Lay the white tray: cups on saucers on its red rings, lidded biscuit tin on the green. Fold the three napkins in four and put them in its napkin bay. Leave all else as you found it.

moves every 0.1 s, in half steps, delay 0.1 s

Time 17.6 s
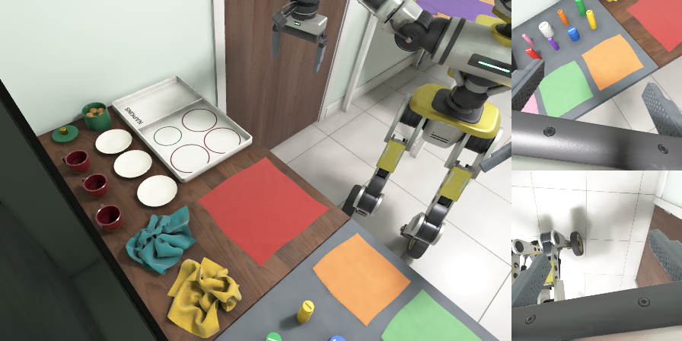C550 R533623450500600500416500554110e562582515 L623617347428563472492533594110e731605354

L615552551539478455500
L612542550533480457500
L608532549527482459500
L601524546521486461500
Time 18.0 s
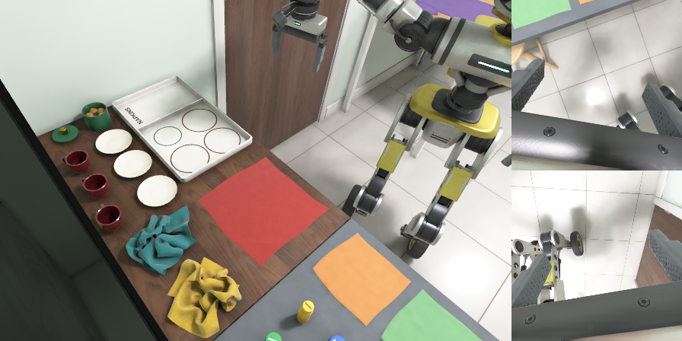C550 R533623450500600500416500554110e562582515 L648629358457589485481507598110e739604356

L593516542516488465500
L582512535513490467500
L572508528511492471500
L561504524509494476500
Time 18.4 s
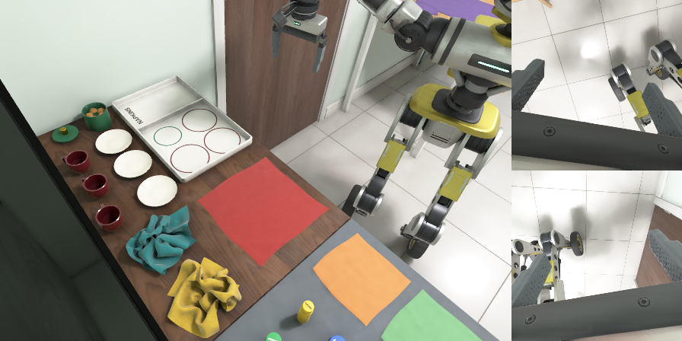C550 R533623450500600500416500554110e562582515 L669634368483598495472500596110e745603358

L549500521505496481500
L537500515503496485500
L524500509503498490500
L511500504
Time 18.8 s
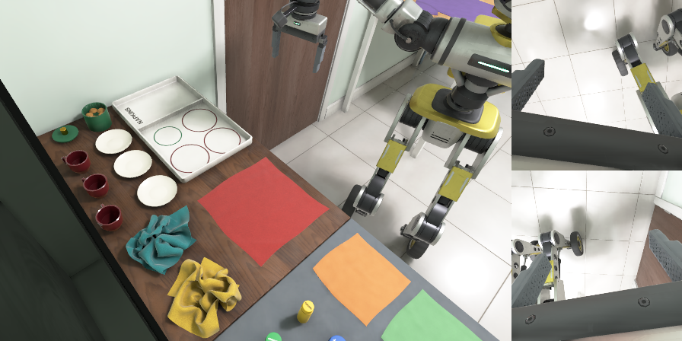C550 R533623450500600500416500554110e562582515 L680634373498600499468500595110e748603360

L504500502500500497500
hold
hold
hold
